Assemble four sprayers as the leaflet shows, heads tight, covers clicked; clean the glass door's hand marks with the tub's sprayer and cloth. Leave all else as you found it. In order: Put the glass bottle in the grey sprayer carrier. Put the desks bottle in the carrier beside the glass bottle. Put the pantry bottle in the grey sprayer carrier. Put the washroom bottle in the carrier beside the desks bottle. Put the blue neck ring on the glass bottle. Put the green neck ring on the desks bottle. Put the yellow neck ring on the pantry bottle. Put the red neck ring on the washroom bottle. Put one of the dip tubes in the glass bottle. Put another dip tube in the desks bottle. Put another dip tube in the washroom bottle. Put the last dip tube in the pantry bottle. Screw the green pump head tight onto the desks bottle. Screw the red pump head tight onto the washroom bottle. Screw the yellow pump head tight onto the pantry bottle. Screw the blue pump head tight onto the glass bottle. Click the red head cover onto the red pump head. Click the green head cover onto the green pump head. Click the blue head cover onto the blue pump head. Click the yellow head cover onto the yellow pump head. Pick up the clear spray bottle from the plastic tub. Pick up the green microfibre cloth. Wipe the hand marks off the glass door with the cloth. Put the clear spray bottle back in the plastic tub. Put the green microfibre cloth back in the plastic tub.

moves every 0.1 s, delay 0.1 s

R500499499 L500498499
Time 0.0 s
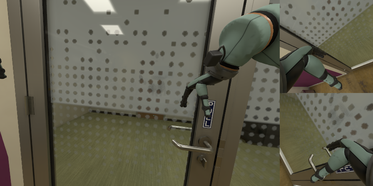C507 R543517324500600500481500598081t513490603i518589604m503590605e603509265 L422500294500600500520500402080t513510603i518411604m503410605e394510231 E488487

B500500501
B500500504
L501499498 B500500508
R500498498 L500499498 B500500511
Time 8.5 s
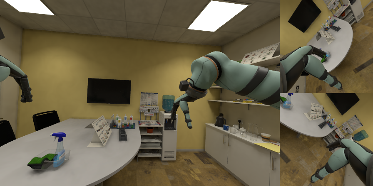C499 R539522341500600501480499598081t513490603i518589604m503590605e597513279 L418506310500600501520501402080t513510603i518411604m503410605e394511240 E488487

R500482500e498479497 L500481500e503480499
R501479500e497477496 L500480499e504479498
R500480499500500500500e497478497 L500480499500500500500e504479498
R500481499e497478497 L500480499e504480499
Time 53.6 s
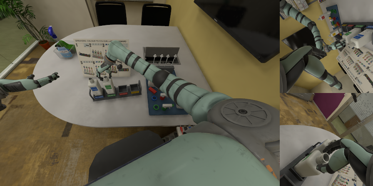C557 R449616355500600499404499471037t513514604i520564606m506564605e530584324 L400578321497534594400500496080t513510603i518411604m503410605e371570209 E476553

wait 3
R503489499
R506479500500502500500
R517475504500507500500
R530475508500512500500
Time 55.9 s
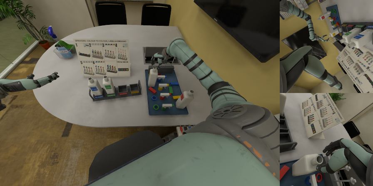C557 R531610380500600500437500578037t513514604i520564606m506564605e595586312 L400578321497534594400500497080t513510603i518411604m503410605e371570209 E476553

hold
R500499499500501500500
R500503499
R500509499
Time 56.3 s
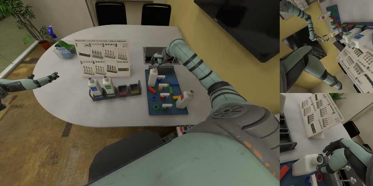C557 R531610380500600500438500578037t513514604i520564606m506564605e595586312 L400578321497534594400500496080t513510603i518411604m503410605e371570209 E476553

R501514499
R501516499
R501511499t500506500i500493500m500495500
R501504499t500512500i500488500m500489500
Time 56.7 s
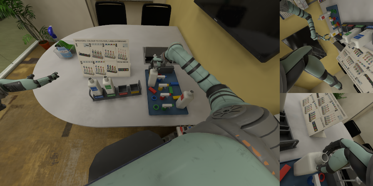C557 R531617380500600500438500578037t513514604i520564606m506564605e594589310 L400578321497534594400500496080t513510603i518411604m503410605e371570209 E476553

Rt500505499i499497499m499498499
Rt500501500i499497500m500499500
Rt500499500i500498499m500496500
Rt500505499i500495499m500496499
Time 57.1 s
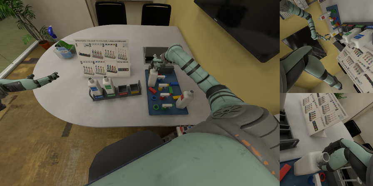C557 R531617380500600500438500578025t513521604i520558605m505559605e594590310 L400578321497534594400500496080t513510603i518411604m503410605e371570209 E476553

Rt501513497i499492498m499493498
Rt502520494i498490497m499493497
R500494499500499500500
R500485498i499488497m500493498
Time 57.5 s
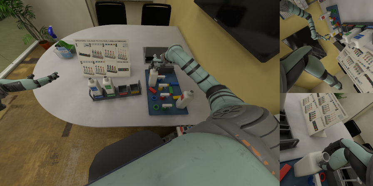C557 R531617380500600500437500578018t512524604i520555605m505554604e594590310 L400578321497534594400500496080t513510603i518411604m503410605e371570209 E476553

R497476497500495500500t502514496i499489497m500495498
R492468496500487500500t502511498i499491498m500496499
R487467493500479500500e493487513
R483472491500472500500t502513496i498490497
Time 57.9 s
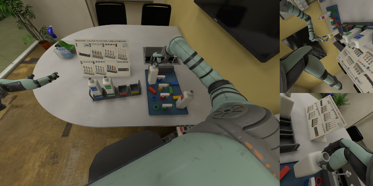C557 R528606379500600500427500568018t512524604i521555605m505553604e595585313 L400578321497534594400500496080t513510603i518411604m503410605e371570209 E476553

R480476490500467500500t502516495i498489497m500495498
R478477489500465500500t502518494i498488496m500494497
R478478489500464501500
R478479488499464501500
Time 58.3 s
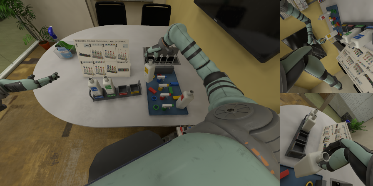C557 R520597375501600500405500531017t512524604i520555606m505553604e589579320 L400578321497534594400500496080t513510603i518411604m503410605e371570209 E476553

R476482488499465500500t503517494e469488520
R474488487500465500500e465490518
R473493486500465500500e464490516
R472496486500465500500
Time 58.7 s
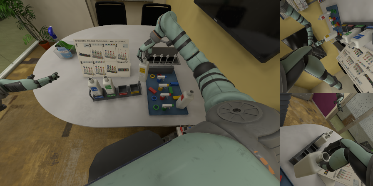C557 R508590370500600500405500469017t512524604i520555605m505553604e576574329 L400578321497534594400500496080t513510603i518411604m503410605e371570209 E476553

R473500486500467500500
R476505488500471500500
R482514490500478500500
R489525493500486500500
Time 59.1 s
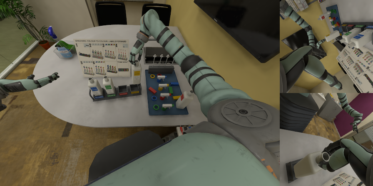C557 R496593364500600500430500429017t512524604i520555605m505553604e561570334 L400578321497534594400500496080t513510603i518411604m503410605e371570209 E476553

R496528496500493500500
R500522498
R501513499
Rt503514496i498489497m500496499
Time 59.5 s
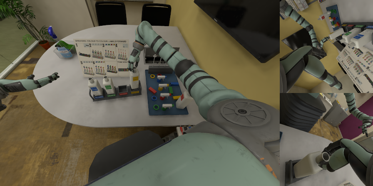C557 R494604363500600499437500422017t512524604i520555605m505553604e555575332 L400578321497534594400500496080t513510603i518411604m503410605e371570209 E476553

R501499499t503511497i498491497m500497499
hold
hold
R500498500500504500500
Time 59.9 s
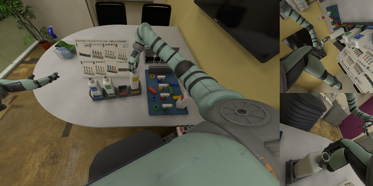C557 R494604363500600500437500422018t512524604i520555605m505553604e555576332 L400578321497534594400500496080t513510603i518411604m503410605e371570209 E476553

R499497501499507500500
R499496500498507500500
R499496500498507499500
hold
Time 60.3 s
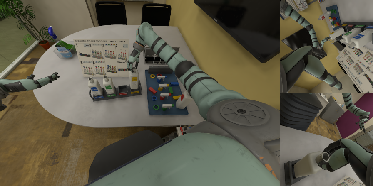C557 R493604363501600498430499428018t513524604i520555605m505553604e556576332 L400578321497534594400500496080t513510603i518411604m503410605e371570209 E476553

R501498499499502500500
hold
hold
R501500499501498500500
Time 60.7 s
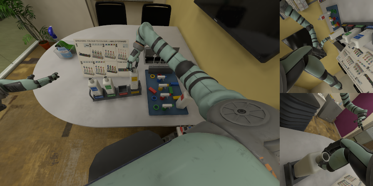C557 R493603363501600496428498431018t513524604i520555605m505553604e556576332 L400578321497534594400500496080t513510603i518411604m503410605e371570209 E476553

R501502499501496500500
R501506498501497499500
R501510498e494508497
R501513499
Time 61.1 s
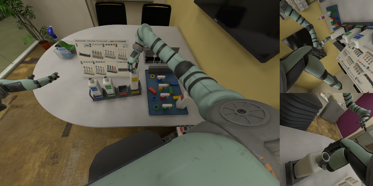C557 R493606363502600498431500428018t513524604i520555605m505553604e555576332 L400578321497534594400500496080t513510603i518411604m503410605e371570209 E476553

R501517499
R501517499
R501516499
R501511499
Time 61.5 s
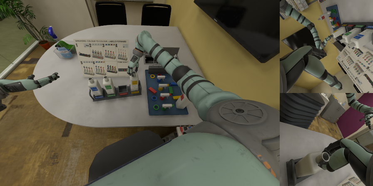C557 R493613363502600498431500428018t513524604i520555605m505553604e554581330 L400578321497534594400500496080t513510603i518411604m503410605e371570209 E476553

R501505499t501509498i499493498m500498500
R501501499t500503500i500497500m500499500
Rt500499500i500501500m500501500
R501499499t500499500
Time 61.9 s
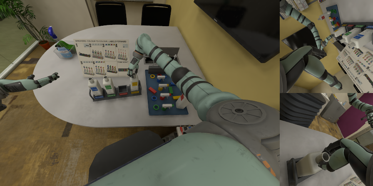C557 R493617363502600498431500428019t512523604i520555605m505553604e553583329 L400578321497534594400500496080t513510603i518411604m503410605e371570209 E476553

Rt500499500i500502500m500502500
Rt500498500i500503500m500503500
Rt500494500i500506500m500507500
Rt501493500i500507500m500508501
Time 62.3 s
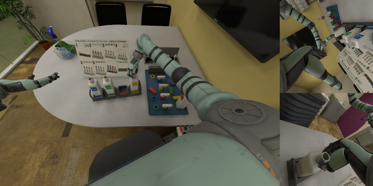C557 R493617363502600498431500428024t512521604i520558606m505555604e553583329 L400578321497534594400500496080t513510603i518411604m503410605e371570209 E476553

Rm500507501
hold
Rt500499500
hold
Rm501501500
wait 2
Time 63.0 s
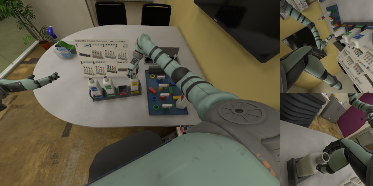C557 R493617363502600498431500428037t513514604i520564606m505564605e553583329 L400578321497534594400500496080t513510603i518411604m503410605e371570209 E476553

R502489499
R505480498500502500500
R516476494500508500500
R529475489500515501500
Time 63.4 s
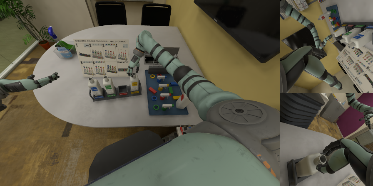C557 R494613363502600498430500429037t513514604i520564606m506564605e555581330 L400578321497534594400500496080t513510603i518411604m503410605e371570209 E476553

R544483483500523501500
R557493479500530500500e569515470
R563498477499533500500e571514459
R563499476499534500500e569508451
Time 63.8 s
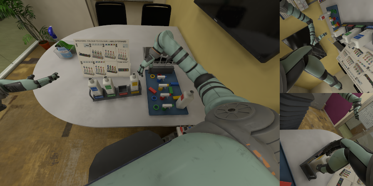C557 R515606355501600499407501462037t513514604i520564606m506564605e580584322 L400578321497534594400500497080t513510603i518411604m503410605e371570209 E476553

R562500476500534500500e563502444
R562500476500534500500e555499438
R563500476499534500500e546498434
R563500476499534500500e536499431
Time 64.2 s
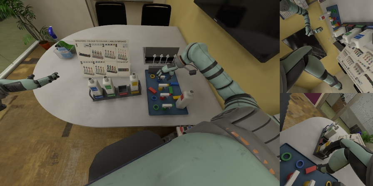C557 R543606345499600499401500514037t513514604i520564606m506564605e608586297 L400578321497534594400500497080t513510603i518411604m503410605e371570209 E476553

R562500476500534499500e525501429
R561500476500533499500e514503431
R557503478500531499500e505505437
R549506482500527498500e499505449
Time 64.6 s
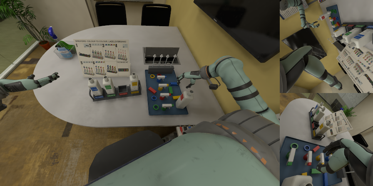C557 R566606336498600500417499556037t513514604i520564606m506564605e620588266 L400578322497534594400500497080t513510603i518411604m503410605e371570210 E476553

R533508488499518498500e496505467
R518508493499510499500
R508504497
hold
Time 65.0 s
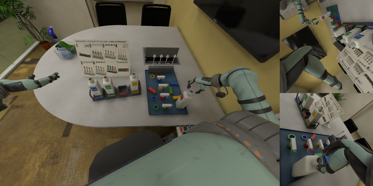C557 R582610331499600500437500578037t513514604i520564606m506564605e618591250 L400578322497534594400500497080t513510603i518411604m503410605e371570210 E476553

hold
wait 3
R499499499
hold
hold
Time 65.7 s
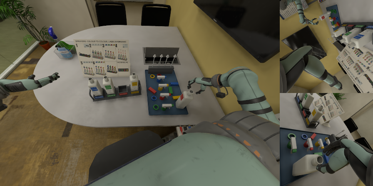C557 R582610331500600500437500578037t513514604i520564606m506564605e618591249 L400578322497534594400500496080t513510603i518411604m503410605e371570210 E476553

hold
R501506499
R501513499
R500515499
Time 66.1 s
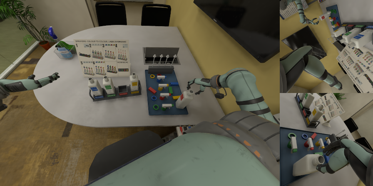C557 R582613331500600500437500578037t513514604i520564606m506564605e618592249 L400578322497534594400500496080t513510603i518411604m503410605e371570210 E476553

R500514499t500503500i500496500m500497500
R501508499t500508500i500491500m500492500
Rt500504500i500495500m500496500
Rt500507499i499497499m499497499
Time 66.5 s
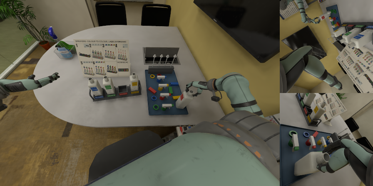C557 R582618331500600500437500578028t513518604i520559606m506560605e615595247 L400578322497534594400500496080t513510603i518411604m503410605e371570210 E476553

Rt500501500i500497500m500498500
Rt500503500i500495500m500495500
Rt500503500
Rm500496500
Rt500504499i499497499m500499499
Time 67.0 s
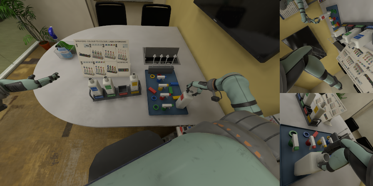C557 R582618331500600500437500578021t513521604i520555606m506555605e615595247 L400578322497534594400500496080t513510603i518411604m503410605e371570210 E476553

Rt501512497i499493498m499495498
Rt502519494i498490497m499492497
Rt502519494m499492497
R500497499t502519494i498489497m500491497
R500489499
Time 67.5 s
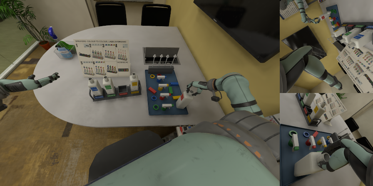C557 R582618331500600500437500578018t513524604i520554605m505554605e615595247 L400578322497534594400500496080t513510603i518411604m503410605e371570210 E476553

R500478499i499488496
R497466497500498500500i499489496e514482508
R491459492500495500500
R479465483500489500500
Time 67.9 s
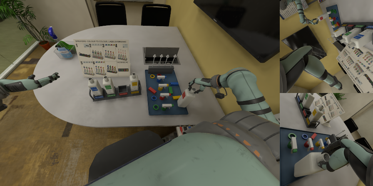C557 R581609330500600500436500577018t513523604i520553605m505553605e619590249 L400578322497534594400500496080t513510603i518411604m503410605e371570210 E476553

R467476476500483500500
R456487477500478501500e505492515
R449494482500475501500e502496530
R444496494500474501500e500494550
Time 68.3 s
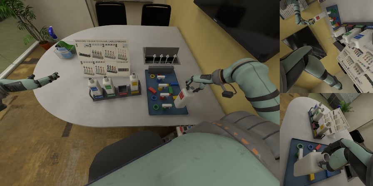C557 R567598322501600500420500560018t513523604i521553605m505553605e624581254 L400578322497534594400500496080t513510603i518411604m503410605e371570210 E476553

R441496506499474501500e495490569
R440497513499473501500e487487577
R440497515500473501500e475490577
R439496514500474501500e463497574
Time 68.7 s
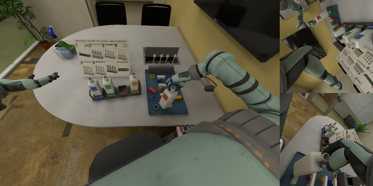C557 R542597323501600499403501524017t513523604i521553605m505553605e621576282 L400578322497534594400500496080t513510603i518411604m503410605e370570210 E476553

R438495514501474502500e450506569
R439495514501474502500e441512561
R439495514500474502500e436511552
R438496515501474502500e430507544
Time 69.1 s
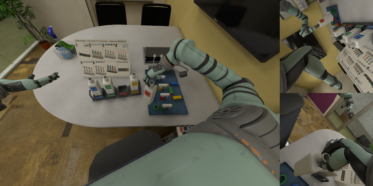C557 R515596330501600499401501484017t513523604i521553605m505553605e601577313 L400578321497534594400500496080t513510603i518411604m503410605e371570209 E476553

R439496516501473501500e426503536
R444496521501474501500
R449497528501474501500
R458499537501474501500
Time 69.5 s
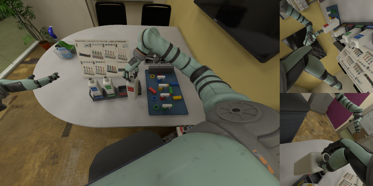C557 R489595338501600499416500446017t513523604i521553605m505553605e570578329 L400578321497534594400500496080t513510603i518411604m503410605e371570209 E476553

R466502543502476501500
R476510536502481501500
R484517525502487501500
R493517512502493501500
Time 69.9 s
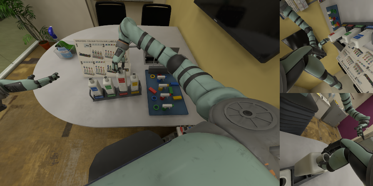C557 R474598355500600498440499420017t513523604i521553605m505553605e542569334 L400578321497534594400500496080t513510603i518411604m503410605e371570209 E476553

R499515503
R501509500
R501501499501500500500
hold
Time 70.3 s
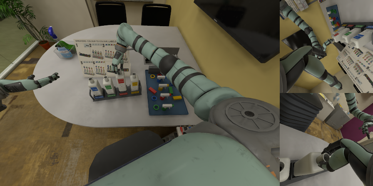C557 R471605359500600499445499417018t513523604i521553605m505553605e536569332 L400578321497534594400500496080t513510603i518411604m503410605e371570209 E476553

hold
R501500499501501500500
R501503498502502501500
R501506498
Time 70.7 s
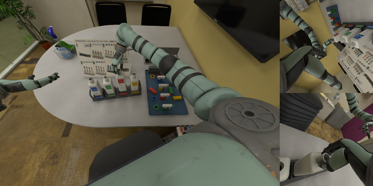C557 R471605359500600500445500417017t513523604i521553605m505553605e536570332 L400578321497534594400500496080t513510603i518411604m503410605e371570209 E476553

R502509499
R502512499
R501515499
R501516499
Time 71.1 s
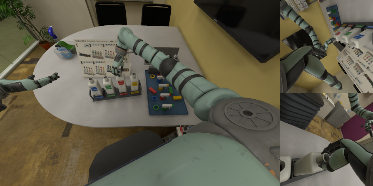C557 R471610359499600501443501418017t513523604i521553605m505553605e536573332 L400578321497534594400500496080t513510603i518411604m503410605e371570209 E476553

R501514499
R501509499
R502505499500500500500t501515496i498492498m500494498
Rt500505499i499497499m500498499
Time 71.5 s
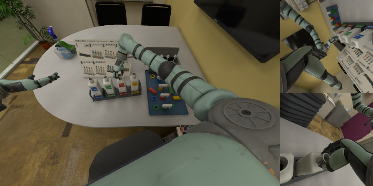C557 R471616359499600501443501418017t513523604i521553605m505553605e535575330 L400578321497534594400500496080t513510603i518411604m503410605e371570209 E476553

Rt500499500i500501500m500501500
Rt500499500i500501500m500501500
Rt500498500i500502500m500502500
Rt500498500i500502500m500502500
Rt500495500i500507500m500507500
Rt500493500i500509500m500508500
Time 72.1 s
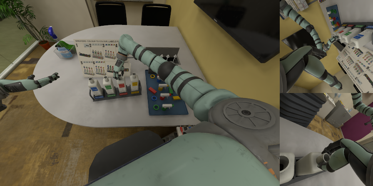C557 R471617359499600501443501418023t513520604i520555605m505556605e535576330 L400578321497534594400500496080t513510603i518411604m503410605e371570209 E476553

Rt500495500
hold
hold
hold
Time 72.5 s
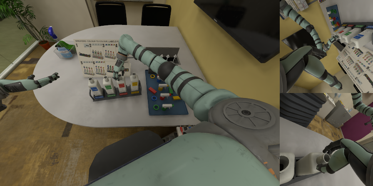C557 R471617359499600501443501418037t512514604i520564605m505564605e535576330 L400578321497534594400500496080t513510603i518411604m503410605e371570209 E476553

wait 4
R502499499
hold
hold
R502498499
hold
R502497499
R503491498
R507485494t500498500i500502500m500503500
R516483485t500493500i500507500m500507500
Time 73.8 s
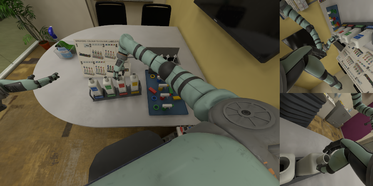C557 R472616358499600501443501418037t512514604i520564605m505564605e536576330 L400578321497534594400500496080t513510603i518411604m503410605e371570209 E476553

R526485476m500507500
R537497473499501500500e545518496
R545512474
R548526483
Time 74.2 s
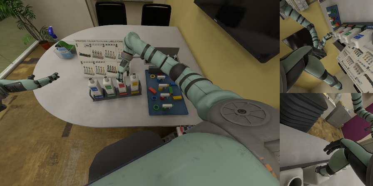C557 R482611350499600502443501418050t512508604i520571606m505570605e553580330 L400578321497534594400500497080t513510603i518411604m503410605e371570209 E476553

R548535492
R548539496
R548541497499501499500
R548541498499501499500e527519476
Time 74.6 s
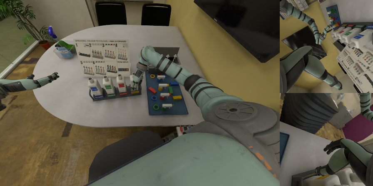C557 R503625345499600501442500418051t512508604i520571605m505571605e572590322 L400578321497534594400500497080t513510603i518411604m503410605e371570209 E476553

R548540498e522517476
R546538498e519514477
R541535498
R531526499500501499500
